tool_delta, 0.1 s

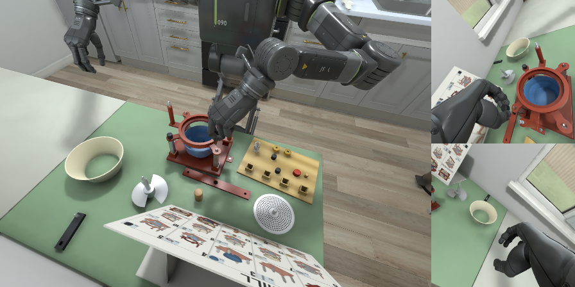R -388 332 612, 0 100 0, -33 0 -94, 34, tips 15 22 124, 24 71 125, 7 71 125, -10 40 66, -22 39 60. L 31 383 362, 1 100 1, 90 -1 43, 9, tips 15 -33 124, 24 -57 125, 6 -59 125, -10 -43 56, -22 -42 51. Base. Camera 562, 2 76 65, 100 -3 0

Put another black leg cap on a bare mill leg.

R500500500500500500500t500500500i500500500m500500500r500500500l500501500 L500486533501500500491t500489497i499503499m500506497r500500500l501501501
